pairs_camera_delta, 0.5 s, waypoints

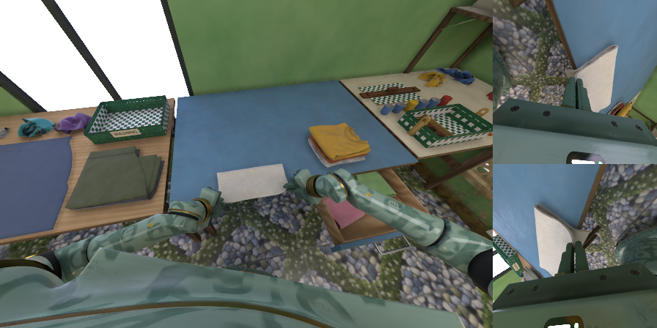R 158 89 625, -43 15 89, 58 80 15, 4. L -97 134 594, 25 3 97, 34 -94 -6, 2. Base. Head 9 54. Camera 1371, 0 -58 -81

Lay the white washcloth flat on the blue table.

R: position x=+0 y=+4 z=+3 rotation rx=+0.2 ry=-0.3 rz=-0.2 grip=+2 | L: position x=+1 y=+4 z=+2 rotation rx=+0.3 ry=+0.0 rz=+0.7 grip=-2
